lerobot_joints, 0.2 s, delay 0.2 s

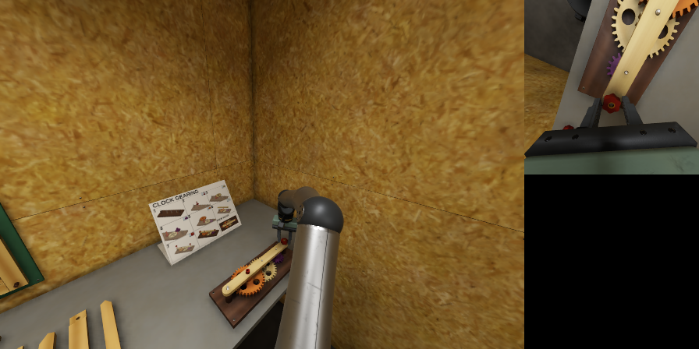R joints 72 39 29 82 -20 63 21, 393 -473 91, 0 0 -100, 87 50 0, 38. Torso joints 498. Base. Camera -2 84 671, 66 -67 -34, -72 -70 0
{"j1.pos": 71.8, "j2.pos": 39.1, "j3.pos": 28.7, "j4.pos": 82.4, "j5.pos": -19.7, "j6.pos": 63.4, "j7.pos": 20.5, "grip.pos": 34, "t1.pos": 497.9, "forward.pos": 0.0, "left.pos": 0.0, "turn_left.pos": 0.0}

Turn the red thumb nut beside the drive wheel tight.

{"j1.pos": 78.8, "j2.pos": 42.3, "j3.pos": 40.5, "j4.pos": 82.3, "j5.pos": -28.4, "j6.pos": 65.8, "j7.pos": -25.5, "grip.pos": 34, "t1.pos": 498.9, "forward.pos": 0.0, "left.pos": 0.1, "turn_left.pos": 0.0}
